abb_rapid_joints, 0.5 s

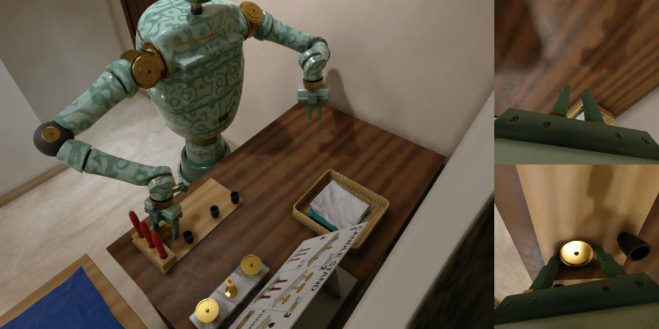R joints 19 82 -49 121 73 -82 146, 316 -440 26, 6 -21 -98, 97 26 0, 71. L joints 60 46 -55 124 109 -132 50, 438 205 179, 19 1 -98, 87 46 18, 24. Torso joints 313. Base. Camera 897 -651 897, -48 50 -72, 74 67 -2
T_ROB_R: MoveAbsJ [19.0,82.0,-48.9,121.2,72.8,-82.2,146.0], vmax, fine, tool0;
T_ROB_R: g_MoveTo 71.1;
T_ROB_L: MoveAbsJ [60.1,45.8,-55.0,124.4,108.6,-131.6,49.9], vmax, fine, tool0;
T_ROB_L: g_MoveTo 24.3;
Set_torso [312.9];
Set_base [0.0,0.0,0.0];

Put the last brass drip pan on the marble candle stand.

T_ROB_R: MoveAbsJ [18.7,81.7,-49.1,120.9,72.1,-81.9,145.9], vmax, fine, tool0;
T_ROB_R: g_MoveTo 65.1;
